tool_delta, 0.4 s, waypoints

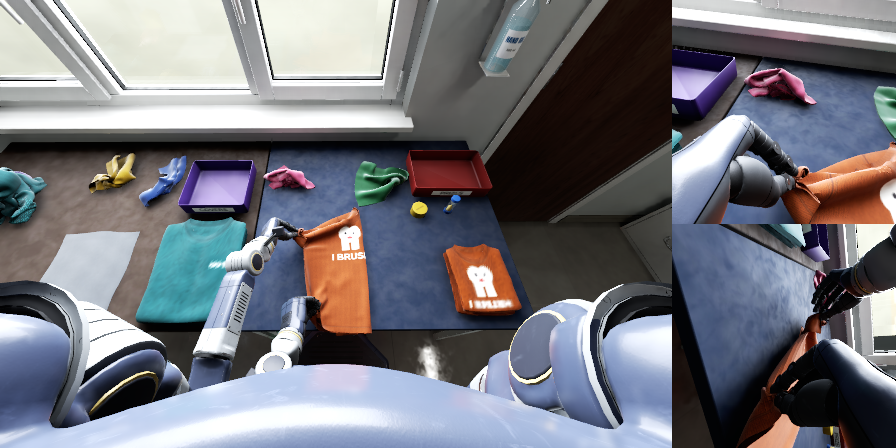R -72 714 120, 50 83 25, -44 0 90, 0, tips 15 47 123, 23 56 127, 4 42 123, -12 47 122, -28 49 109. L -137 700 369, 58 77 28, 43 0 -90, 0, tips 12 -41 124, 22 -50 125, 7 -53 126, -12 -46 122, -28 -49 109. Base. Head 0 60. Camera 777, 0 87 50, 100 0 0

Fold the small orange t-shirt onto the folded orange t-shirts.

R499503493499500500500t507536475i496471486m501493495r500501500l501501500 L501495492t510457473i497525487m498516492r500499500l501499500 B500500500
